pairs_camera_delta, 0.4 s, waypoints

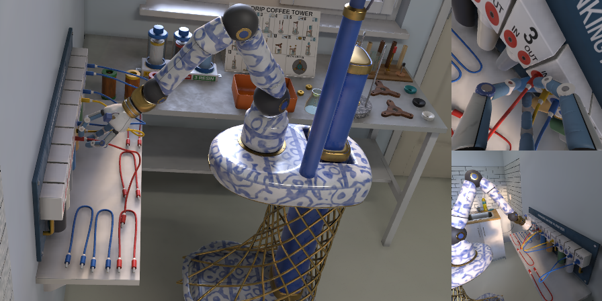R -406 -35 1746, -82 54 18, -39 -76 52, 24, tips 0 -20 146, 18 11 147, -16 9 146. Base. Camera 1253, 14 -79 -59

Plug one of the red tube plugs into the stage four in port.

position x=+2 y=+0 z=+1 rotation rx=+0.0 ry=+0.2 rz=-0.2 grip=-1 thumb thumb_x=+0 thumb_y=+0 thumb_z=+0 index index_x=-4 index_y=-3 index_z=-1 middle middle_x=-3 middle_y=+2 middle_z=+1 | base forward=+0 left=+0 turn_left=+0.0
